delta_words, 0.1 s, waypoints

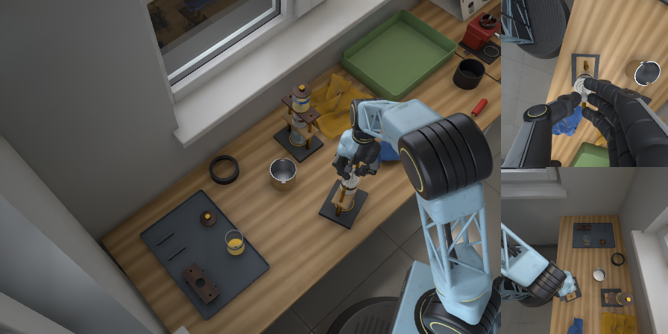R 253 1301 727, 0 100 0, -86 0 51, 9, tips 0 -18 176, 30 7 177, 0 15 179, -30 6 176. Camera 1564, -4 87 49, 100 5 0

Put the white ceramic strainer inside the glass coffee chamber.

R left 4 down 6 away 2 close 9t500506497i500500500m500491497r500501500
